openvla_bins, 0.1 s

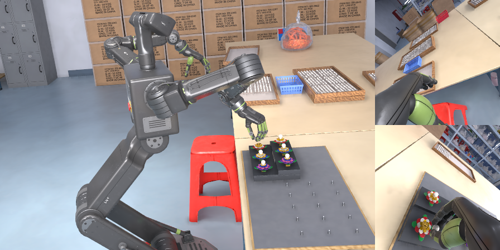R 283 48 1843, 9 93 35, 96 1 -29, 9, tips 15 35 124, 21 58 125, 5 59 125, -12 53 122, -27 55 109. L 51 -264 2285, 9 93 35, -97 16 -17, 96, tips 15 12 123, 21 -106 124, 4 -106 125, -13 -107 122, -28 -104 102. Base. Camera 815, -9 -93 -35

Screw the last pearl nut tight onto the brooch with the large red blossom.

128 128 128 128 128 128 0 128 128 128 128 128 128 128 128 128 128 128 128 128 128 128 128 128 128 128 128 128 255 128 128 128 128 128 128 128 128 128 128 128 128 128 128 128 128 128 128
